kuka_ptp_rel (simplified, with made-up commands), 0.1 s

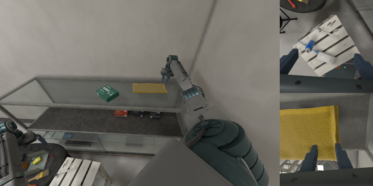R joints 43 56 52 46 -102 14, 563 -763 1120, 13 7 -99, -69 -71 -14, 34. L joints 44 0 63 0 -107 0, 724 239 991, 0 0 -100, 0 -100 0, 110. Torso joints 894. Camera 119 -60 1617, 58 -52 -62, -67 -75 0

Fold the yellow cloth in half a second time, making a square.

R: PTP_REL {A1 -0.50, A2 -0.22, A3 -0.88, A4 -0.04, A5 1.31, A6 -1.12}
R: GRIP(43.9)
L: PTP_REL {A1 -0.02, A2 -0.02, A3 0.06, A4 -0.03, A5 -0.03, A6 0.01}
